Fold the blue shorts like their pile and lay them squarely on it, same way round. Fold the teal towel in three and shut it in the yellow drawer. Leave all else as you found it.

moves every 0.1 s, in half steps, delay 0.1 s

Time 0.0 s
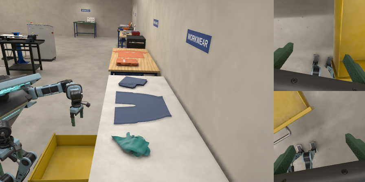C523 R353695438500600500479500402110e287653400 L403700555500600499478500403110e366657623

hold
R512484511499496497500 L503482511500496496500
R535460528500492491500 L511452531500490491500
R549444539502488488500 L516434542500488487500
R550440542500486487500 L517430545501486485500
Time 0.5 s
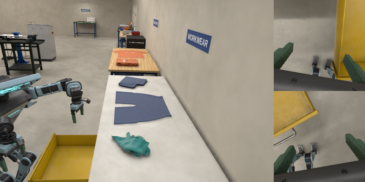C523 R360687443505600500484501401110e293649403 L405692561506600500483501401110e364654627

R550440542499486488500 L515430544501486485500
R550440542499486488500e539464534 L515430544500486487500e478464525
R550442542500486487500e536466535 L515432544500486487500
R551440540500488487500e533470536 L515430544500486487500
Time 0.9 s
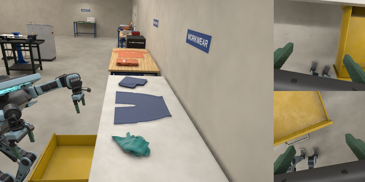C523 R369676451513599501494502400110e300644408 L408678569516599501493502400110e361648631

R551442540500488487500e534472538 L515430544501486485500
R551442540500486487500e533472540 L517430545501486485500
R550440542500486487500e532472542 L515430544500486487500
R550440542500486487500e532472546 L515430544500486487500
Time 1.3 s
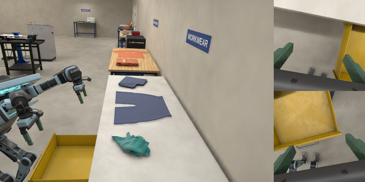C523 R381663460522597503504502400110e307637417 L411663579526596504504503400110e357642635

R550442542502488488500e531474548 L515432544501486485500
R550440542502488488500e529474552 L515430544501484485500
R550440542500486487500 L515428544501486485500
R550442542500486487500 L515430544500486487500
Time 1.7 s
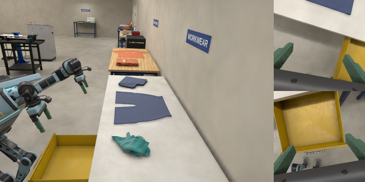C523 R393648471531595507516502401110e316630431 L415645590537593508516502401110e352635636

R550440542500488487500 L515430544500486487500
R551440540500488487500 L515430544501486485500
R536458530499490488500 L512448533502490488500
R516482513 L506478514
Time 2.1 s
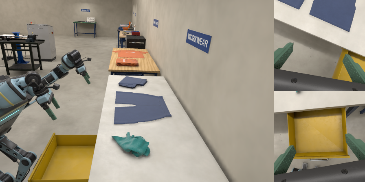C523 R403637478538592510524501403110e321626442 L418632598545589512525500403110e350631636

R504496500 L502496501
hold
hold
B500501501
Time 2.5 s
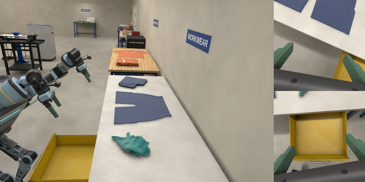C523 R404636479540591510525500403110e322625445 L418631599545588512526500403110e350630635

B501504502
B502508503
L501502503 B503511505
B504515508
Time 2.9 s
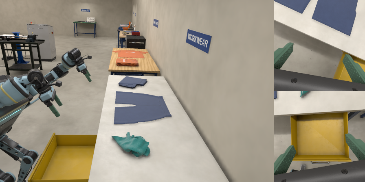C523 R405636482540591510525500403110e323625447 L419631602545588513527500404110e350630637

B505519510
B505522511
B506525512
B507527513
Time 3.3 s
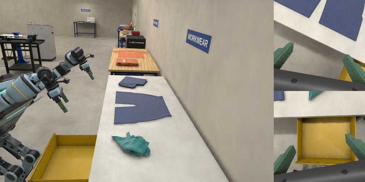C523 R411636495539591512528500404110e329625456 L421631616545588514530500405110e351630648

B507530515
B508532516
B508534517
B509536518
